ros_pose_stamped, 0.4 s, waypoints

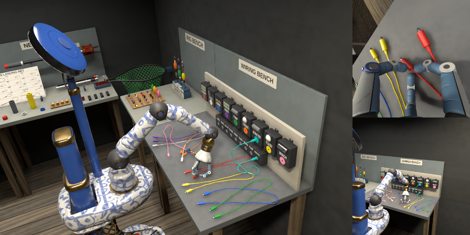R 444 -128 826, -49 -19 -85, 79 32 -53, 16, tips 0 -18 132, 13 7 132, -13 7 132. Base. Camera -45 -1334 1930, 28 83 -49, 92 -37 -10
pose: {position: {x: 0.4440, y: -0.1279, z: 0.8259}, orientation: {x: -0.538, y: -0.797, z: 0.225, w: 0.154}}
gripper: {position: 0.0162}
thumb: {thumb_x: 0.0000, thumb_y: -0.0180, thumb_z: 0.1321}
index: {index_x: 0.0131, index_y: 0.0073, index_z: 0.1323}
middle: {middle_x: -0.0135, middle_y: 0.0072, middle_z: 0.1323}
base: {forward: 0.0000, left: 0.0000, turn_left: 0.000}

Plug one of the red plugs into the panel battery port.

pose: {position: {x: 0.4437, y: -0.1277, z: 0.8243}, orientation: {x: -0.538, y: -0.797, z: 0.226, w: 0.155}}
gripper: {position: 0.0110}
thumb: {thumb_x: 0.0000, thumb_y: -0.0177, thumb_z: 0.1324}
index: {index_x: 0.0122, index_y: 0.0075, index_z: 0.1326}
middle: {middle_x: -0.0074, middle_y: 0.0041, middle_z: 0.1328}
